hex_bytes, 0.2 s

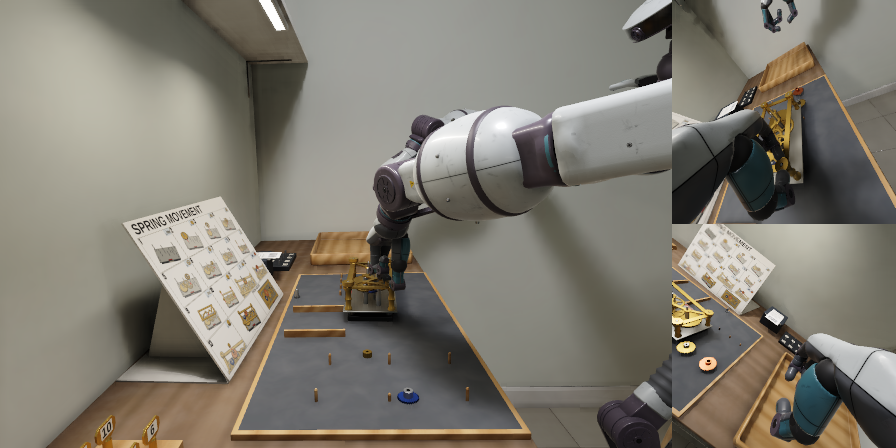R 185 144 1317, 0 100 1, -100 1 -7, 18, tips 24 31 133, 26 85 135, 9 54 93. L 102 271 816, 0 100 0, 30 0 -96, 7, tips 23 -38 132, 26 -76 134, 9 -54 85. Base. Camera 357, 0 16 99, 100 3 0

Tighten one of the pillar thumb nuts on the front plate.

800800800800800800D968008008008008008008008008008077F37FF800803951FFF8008008008008008008007FB7E0800800800
